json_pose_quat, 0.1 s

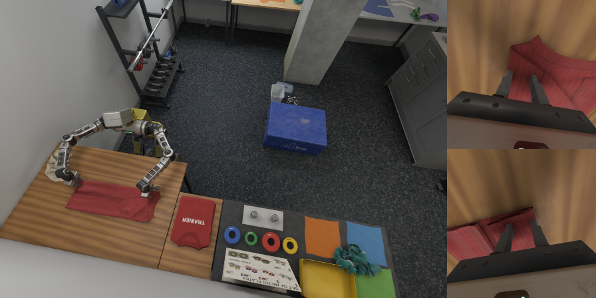R 557 -281 847, 0 0 -100, -100 1 0, 36. L 545 306 848, 0 0 -100, 100 -1 0, 36. Base. Camera 880 902 2361, -48 -6 -87, -16 99 2
{"right": {"position": [0.557, -0.281, 0.847], "rotation": [0.001, -0.705, 0.709, 0.000], "gripper": 0.036}, "left": {"position": [0.545, 0.306, 0.848], "rotation": [0.000, -0.709, -0.705, 0.000], "gripper": 0.036}, "base": [0.000, 0.000, 0.000]}

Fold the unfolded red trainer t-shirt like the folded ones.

{"right": {"position": [0.557, -0.281, 0.844]}, "left": {"position": [0.545, 0.306, 0.846]}}
